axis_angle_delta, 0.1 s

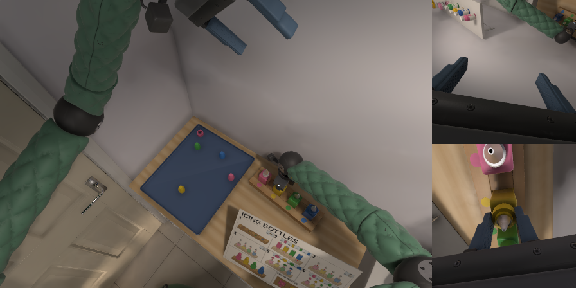R 764 -429 113, 0 0 -100, 92 -39 0, 35. L 659 -282 914, 0 -75 -67, 42 61 -68, 110. Base. Camera 335 -315 1169, 46 17 -87, 25 -97 -6

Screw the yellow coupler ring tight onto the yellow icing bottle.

right position: -0.1 0.1 -0.2; rotation: -0.01 -0.01 -1.00 28.7; gripper: 2.4
left position: -0.1 0.1 -0.1
base: 0.0 0.0 0.0
